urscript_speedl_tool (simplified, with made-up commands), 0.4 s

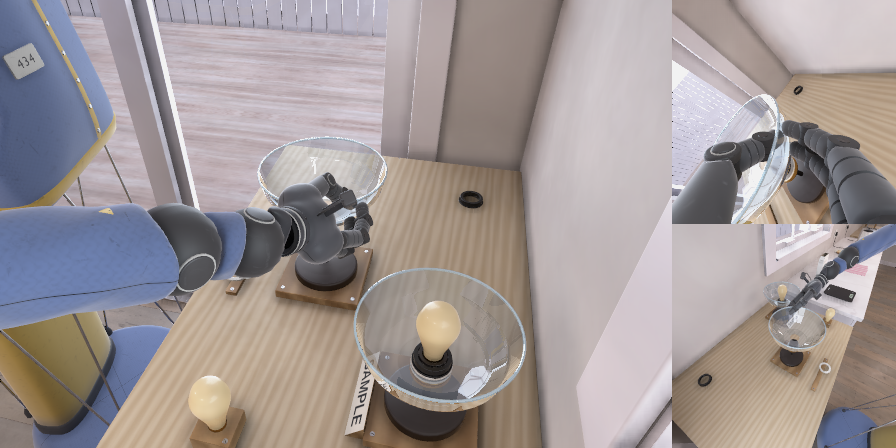R 18 478 628, 45 43 79, 41 68 -60, 0, tips 0 -11 177, 15 5 176, -15 17 178. Base. Camera 713, -1 63 78, 100 1 0

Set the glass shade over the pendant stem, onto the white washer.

speedl(in_tool([-0.011, 0.017, 0.011, 0.03, 0.00, 0.04]), a=5)
rq_move(255)
set_thumb([0.000, 0.000, 0.000])
set_index([0.000, 0.000, 0.000])
set_middle([0.000, 0.000, 0.000])
set_base([0.000, 0.000, 0.000])
